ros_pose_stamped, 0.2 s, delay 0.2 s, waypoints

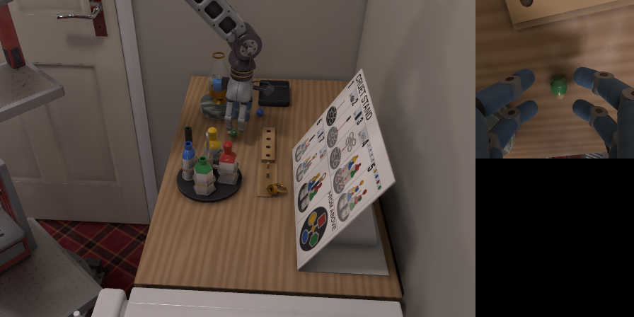R 411 623 54, -6 -1 -100, 50 -86 -3, 37, tips 18 -27 146, 18 26 147, -18 26 146, -18 -26 147. Base. Camera 1194 -200 827, -54 56 -62, 72 69 0
pose: {position: {x: 0.4114, y: 0.6232, z: 0.0541}, orientation: {x: -0.965, y: -0.262, z: 0.032, w: 0.006}}
gripper: {position: 0.0368}
thumb: {thumb_x: 0.0184, thumb_y: -0.0265, thumb_z: 0.1464}
index: {index_x: 0.0184, index_y: 0.0263, index_z: 0.1469}
middle: {middle_x: -0.0184, middle_y: 0.0264, middle_z: 0.1465}
ring: {ring_x: -0.0184, ring_y: -0.0264, ring_z: 0.1467}
base: {forward: 0.0000, left: 0.0000, turn_left: 0.000}

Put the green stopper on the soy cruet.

pose: {position: {x: 0.4141, y: 0.6248, z: 0.0482}, orientation: {x: -0.963, y: -0.267, z: 0.031, w: -0.005}}
gripper: {position: 0.0369}
thumb: {thumb_x: 0.0184, thumb_y: -0.0264, thumb_z: 0.1464}
index: {index_x: 0.0184, index_y: 0.0261, index_z: 0.1469}
middle: {middle_x: -0.0184, middle_y: 0.0269, middle_z: 0.1464}
ring: {ring_x: -0.0184, ring_y: -0.0267, ring_z: 0.1468}
base: {forward: 0.0000, left: 0.0006, turn_left: 0.000}
